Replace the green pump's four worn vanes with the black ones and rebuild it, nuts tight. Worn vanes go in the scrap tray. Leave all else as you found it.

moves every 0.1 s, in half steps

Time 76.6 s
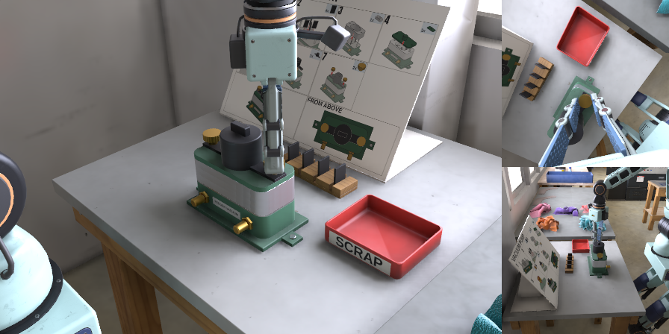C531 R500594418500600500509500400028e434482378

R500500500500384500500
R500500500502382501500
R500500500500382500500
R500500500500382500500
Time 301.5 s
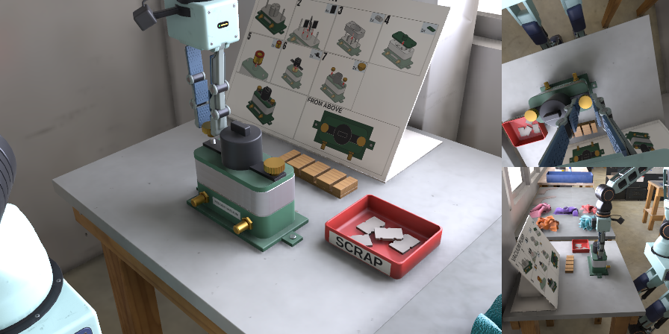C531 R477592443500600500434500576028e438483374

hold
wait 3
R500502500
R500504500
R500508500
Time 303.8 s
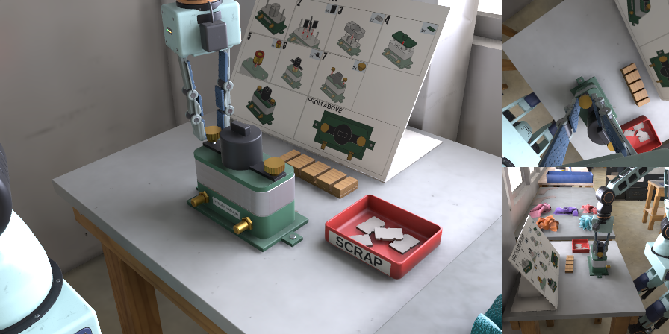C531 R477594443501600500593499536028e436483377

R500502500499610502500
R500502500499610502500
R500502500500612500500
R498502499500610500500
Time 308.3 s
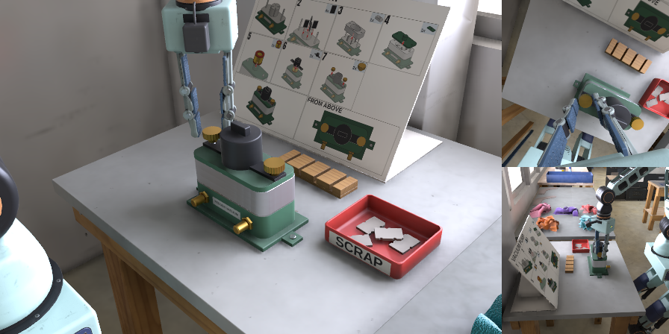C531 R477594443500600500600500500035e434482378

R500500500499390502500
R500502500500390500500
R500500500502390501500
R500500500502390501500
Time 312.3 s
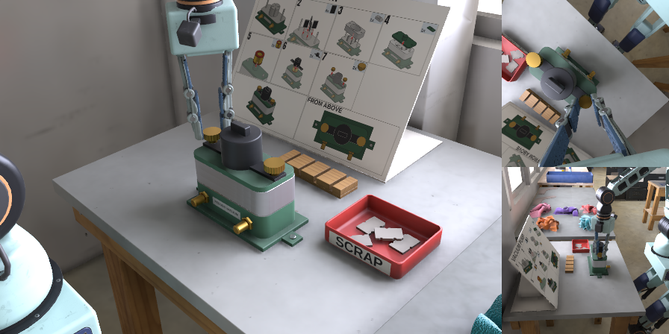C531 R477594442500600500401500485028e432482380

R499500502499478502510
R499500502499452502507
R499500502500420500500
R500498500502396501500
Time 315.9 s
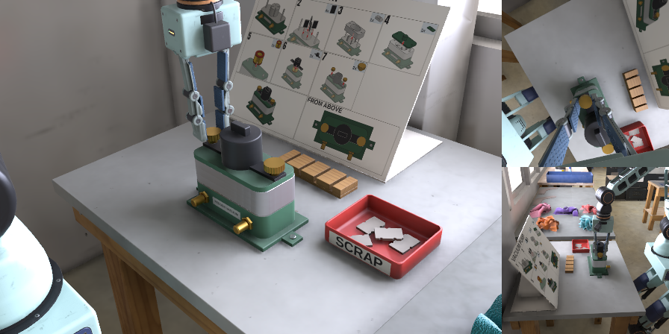C531 R477594443500600500589500546028e435482378

R499500497498616499500
R499500497499616502500
R499500497500616500500
R499500497498616499500
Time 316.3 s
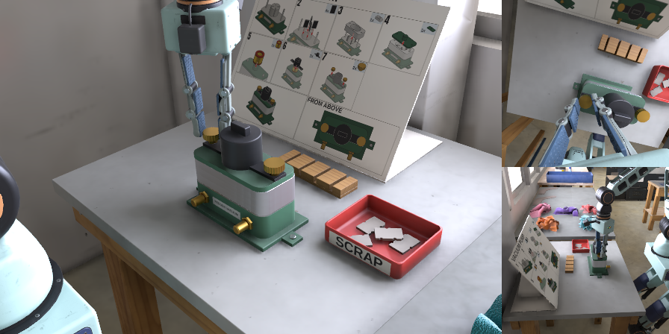C531 R477594443500600501592500461028e434482378

R499500497499616502500
R497500498499616502500
R497500498500616500500
R497500498500616500500
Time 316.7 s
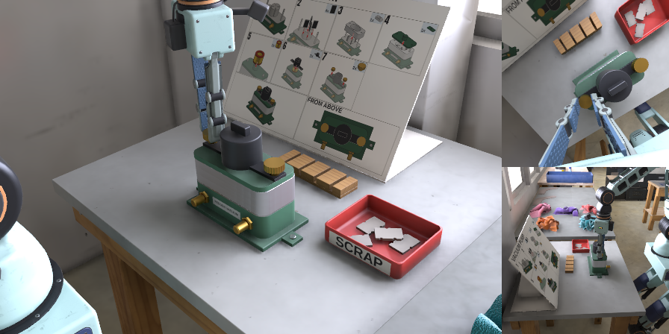C531 R477594443501600500529500404028e433482379

R497500498499618502500
R498500499499616502500
R498500499499616502500
R497500501499616502500
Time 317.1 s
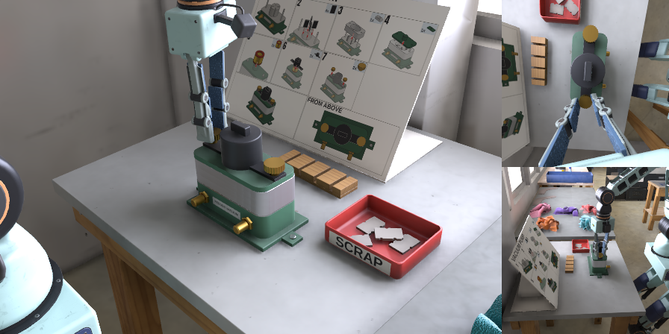C531 R477594443500600500444500417028e433482379

R497500501500614500500
R497500501500610500500
R497500501499590502500
R497500501499562502500
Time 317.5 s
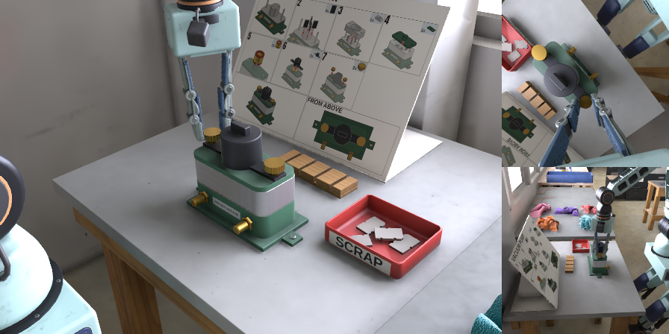C531 R477594442500600500403500476028e432482379

R499500502500532500500
hold
hold
R499500502500478500510
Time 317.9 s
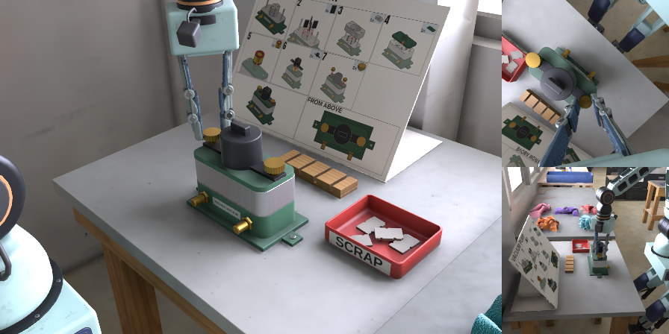C531 R477594442500600500401500485028e432482380

R499500502500450500507
R500500500500420500500
R501500498499396502500
R500500500499386502500
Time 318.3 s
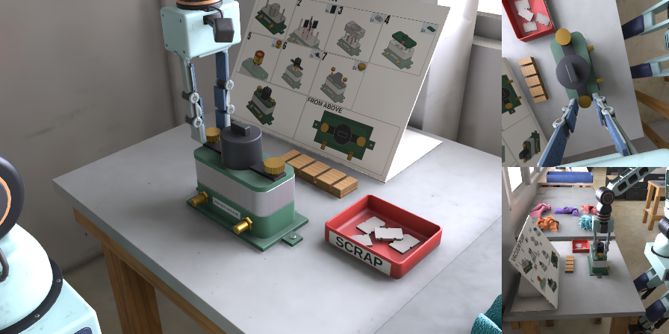C531 R477594443500600499432500427035e432482380

R500500500502384501500
R500500500502384501500
R500500500500386500500
R500500500500384500500
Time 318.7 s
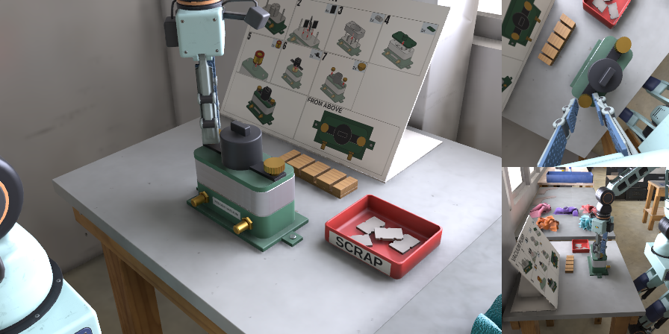C531 R477594443500600500502500400035e433482379

R500500500500384500500
R500500500500384500500e509500494
R500500500500384500500
R501500498500386500500
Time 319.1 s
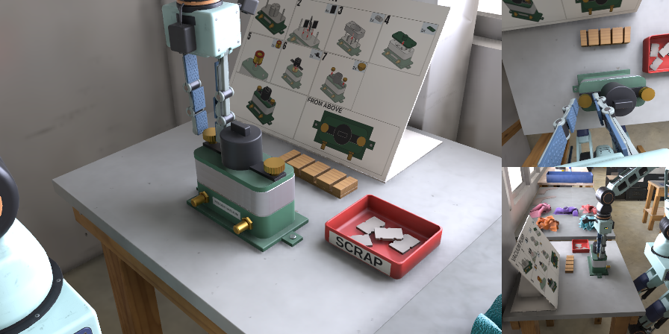C531 R477594442500600500585500447035e434482378

R499500502500386500500
R500500500500384500500
R500500500499384502500
R500500500499386502500
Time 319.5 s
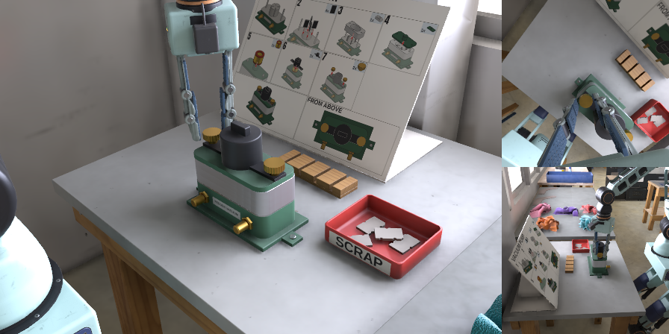C531 R477594443500600500595500531035e435482378

R500500500500384500500
R500500500502384501500
R500500500502382501500
R500500500500384500500
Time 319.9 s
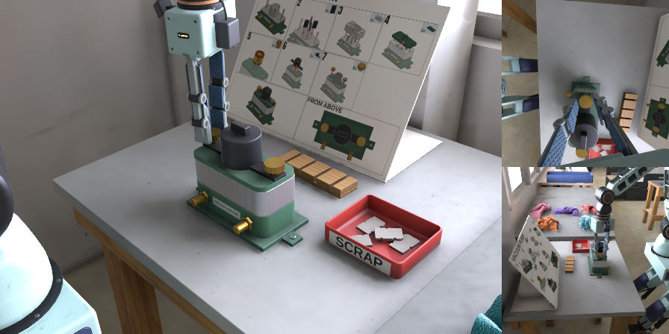C531 R477594443500600500536500593035e436483377

R500500500500384500500
R500500500500386500500
R500500500502386501500
R500500500502412501500
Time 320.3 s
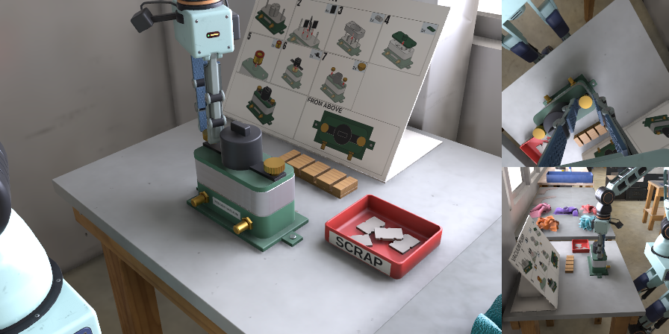C531 R477594443500600500454500589035e436483377

R500500500500442500487
R500500500500490500500
R500500500500536500500
R500500500500576500500
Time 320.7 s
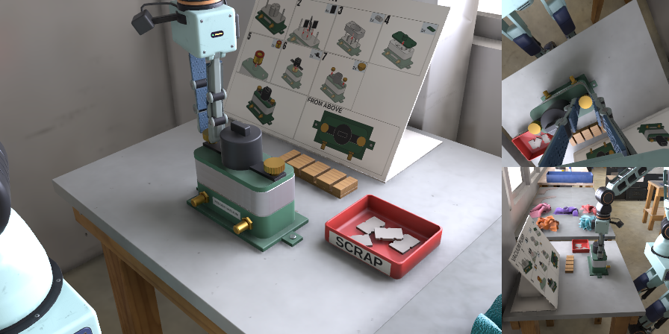C531 R477594443500600500458500591029e437483377

R500500500500604500500
R500500500498614499500
R500500500498616499490
R501500498498616499500
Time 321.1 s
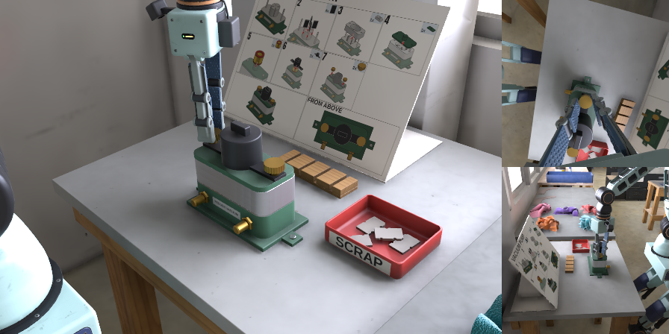C531 R477594443500600500542500591028e435483377

R501500498498616499500
R501500498500616500500
R499500497500616500500
R499500497498616499500
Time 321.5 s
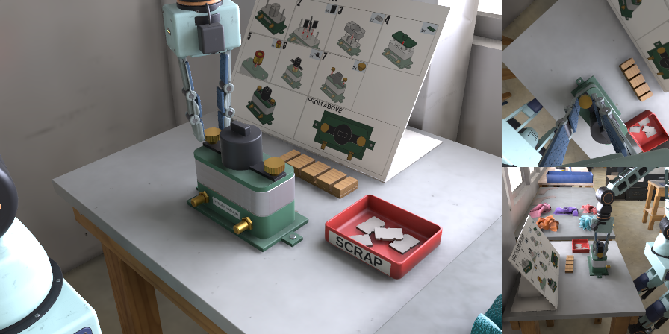C531 R477594443500600501597500526028e434482378

R499500497497616501500
R499500497500616500500
R499500497500616500500
R499500497499616502500
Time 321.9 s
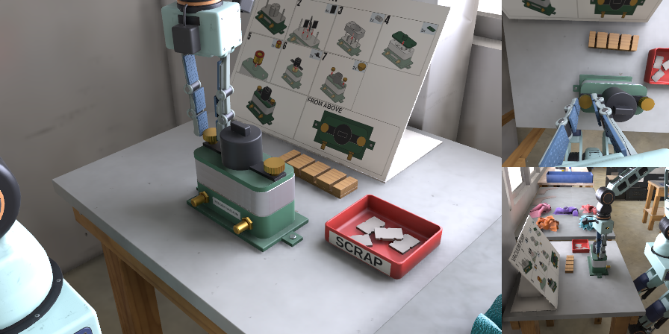C531 R477594443500600501587500451028e434482378

R497500498499616502500
R497500498499616502500
R497500498499616502500
R497500498499616502500
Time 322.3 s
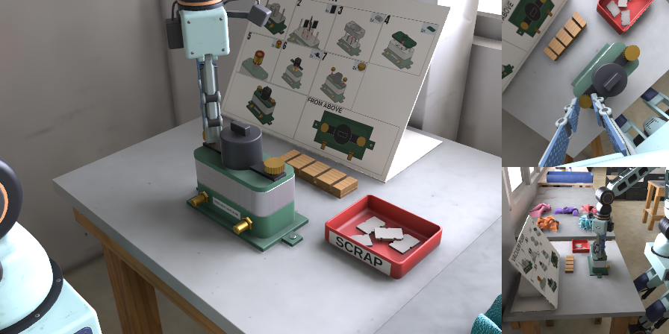C531 R477595443500600500507500400028e433482379

R497500498499616502500
R496500499499614502500
R497500501499614502500
R497500501499616502500
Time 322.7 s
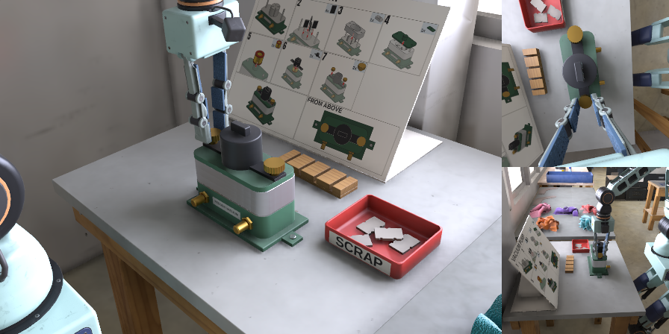C531 R477595443500600500428500431028e432482379

R497500501499612502500
R497500501499590502500
R497500501499562502500
R499500502499534502500
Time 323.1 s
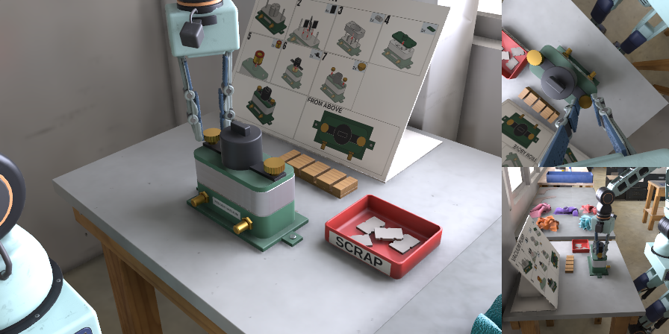C531 R477595442500600500401500484028e432482380

hold
hold
R499500502500476500510
R499500502500450500506
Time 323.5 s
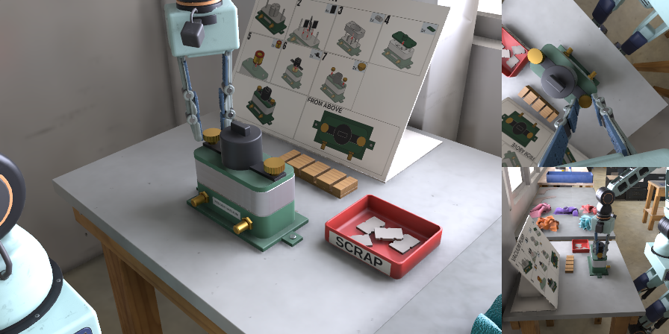C531 R477595443501600500402501479031e432482380

R500500500499424502500
R501500498501402503500
R501500498502390501500
R498500499500388500500
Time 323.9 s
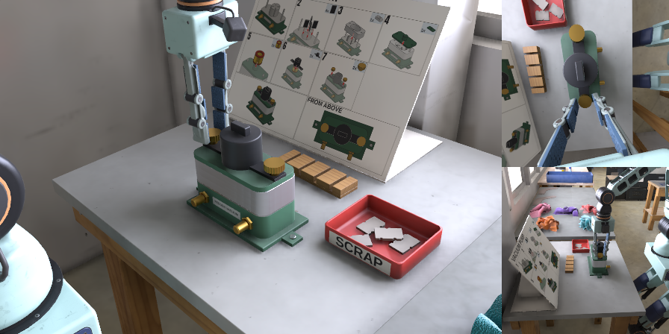C531 R477595443500600500447500416034e432482379

R500500500500390500500
R500500500500388500500
R500500500500388500500e509502494
R500500500500388500500
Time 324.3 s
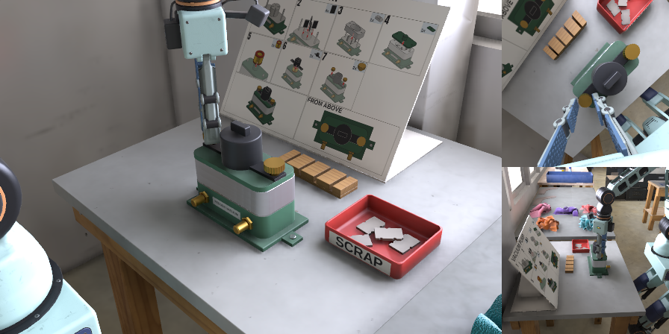C531 R477595443500600500528500404034e433482379

R503500499500390500500
R499500502500390500500
R500500500500390500500
R500500500499390502500
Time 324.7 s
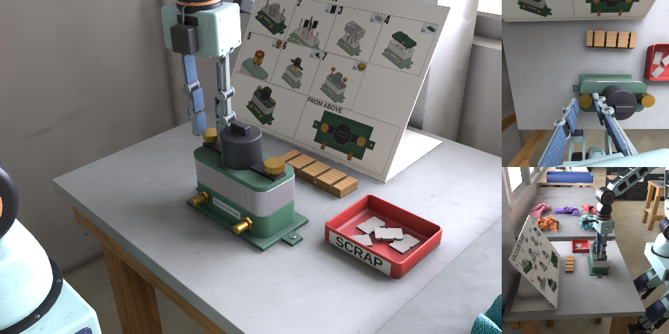C531 R477595443500600500590500456034e434483378

R500500500499388502500
R500502500500388500500
R500500500500390500500
R500500500500390500500
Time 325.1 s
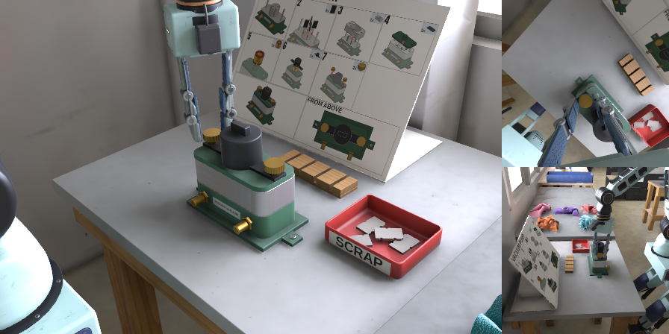C531 R477595443500600500596500528034e435483378

R500500500502390501500
R498500499502390501500
R500500500500388500500
R500500500500390500500
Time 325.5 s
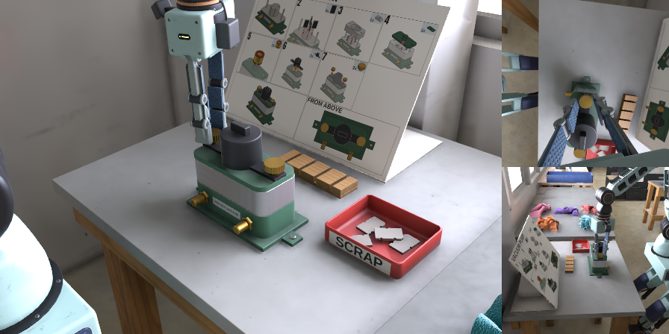C531 R477595443500600500533500594034e436483377

R500500500500390500500
R500500500500388500500
R500500500500390500500
R500500500502394501500
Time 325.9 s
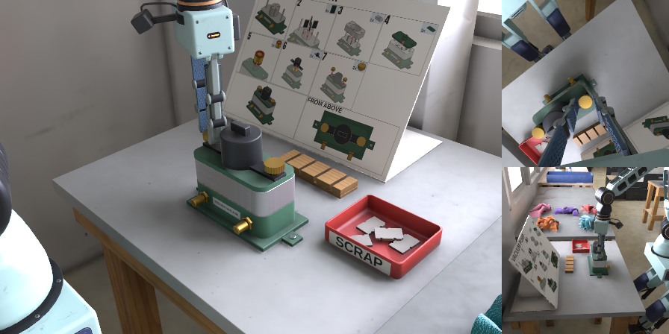C531 R477595443500600500452500587034e436483377

R500500500502414501500
R500500500500442500500
R500500500500468500500
hold
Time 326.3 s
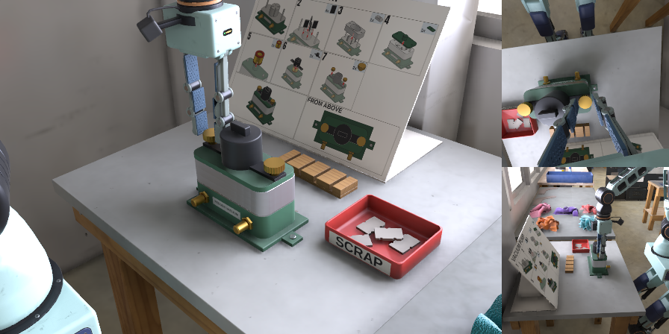C531 R477595443500600500422500563034e437483376

hold
hold
R500500500500522500483
R500500500500548500500
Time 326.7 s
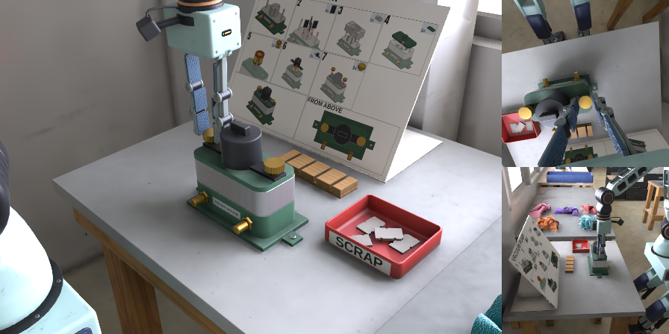C531 R477595443500600500430500572029e437483376

R500500500500576500500
R500500500498594499500
R500500500498602499500
R500500500498604499500
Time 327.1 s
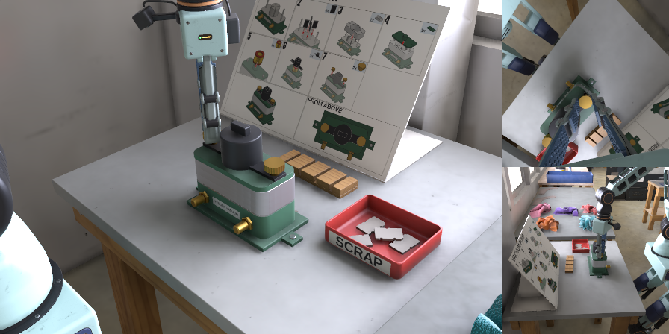C531 R477595443500600500493500600028e436483377

R500500500498606499500
R500500500498606499500
R501500498500606500500
R501500498500606500500
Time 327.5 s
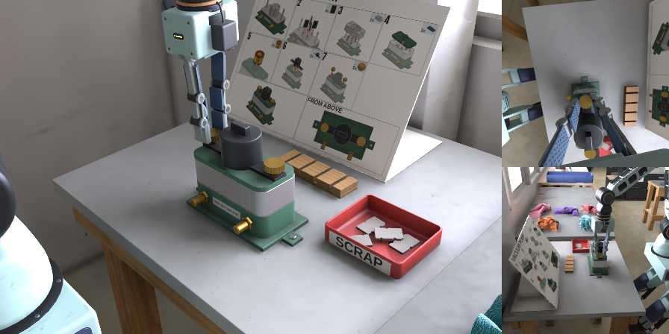C531 R477595443500600500567500574028e435483378

R501500498500604500500
R499500497500606500500
R499500497499606502500
R499500497499604502500
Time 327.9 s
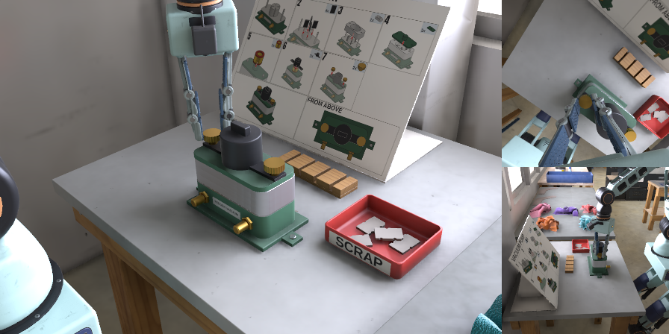C531 R477595443500600500600500503028e434483378

R499500497499604502500
R499500497499606502500
R499500497499606502500
R498500499499602502500
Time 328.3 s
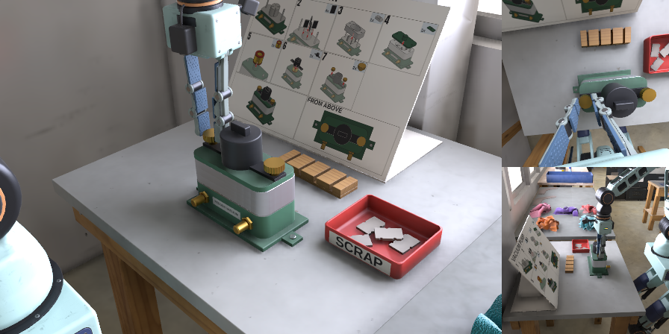C531 R477595443500600500572500431028e434483379

R497500498499582502500
R497500498500562500500
R497500498500548500500
R498500499499542502500
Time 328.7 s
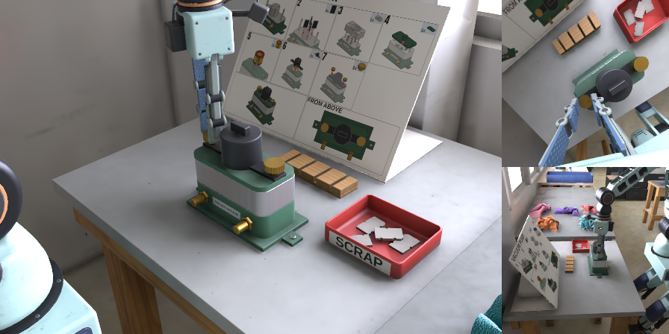C531 R477595443501600500538500407028e433483379

R498500499499538502500
R497500498500538500500
R497500498500538500500
R498500499499538502500
